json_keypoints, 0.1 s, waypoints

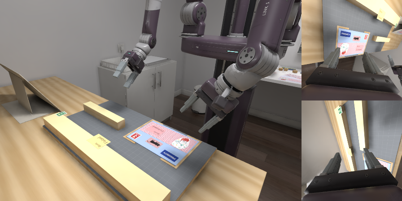R 479 -250 198, 74 4 -67, -67 -3 -74, 70. L 498 118 172, 9 -54 -84, 5 -84 54, 70. Base. Camera 923 337 438, -66 -62 -42, -69 72 2
{"right": {"points": [389.9, -254.9, 278.9, 508.9, -248.1, 231.6, 448.4, -251.2, 164.9]}, "left": {"points": [487.2, 182.9, 272.4, 500.0, 80.5, 196.4, 495.6, 156.0, 147.4]}, "base": [0.0, 0.0, 0.000]}

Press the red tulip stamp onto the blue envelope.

{"right": {"points": [389.6, -255.2, 278.2, 508.8, -248.6, 231.6, 448.8, -252.1, 164.5]}, "left": {"points": [485.0, 190.0, 276.6, 497.1, 87.6, 200.5, 492.9, 163.2, 151.5]}, "base": [0.0, -0.2, 0.001]}
